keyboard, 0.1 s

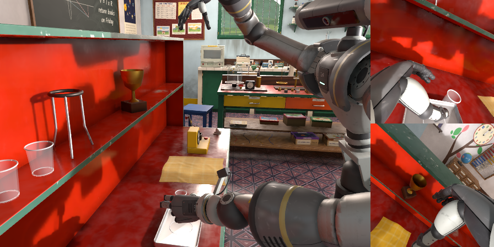R 33 -52 1030, 0 100 0, -99 0 17, 81, tips 13 -10 103, 18 89 104, 3 90 105, -11 90 102, -24 88 86. L -9 397 639, -8 46 89, 100 0 9, 59, tips 13 -3 104, 20 -75 105, 5 -75 105, -8 -34 55, -18 -33 48. Camera 1291, 0 28 96, 100 0 0

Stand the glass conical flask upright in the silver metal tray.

L> a1 r13 s15
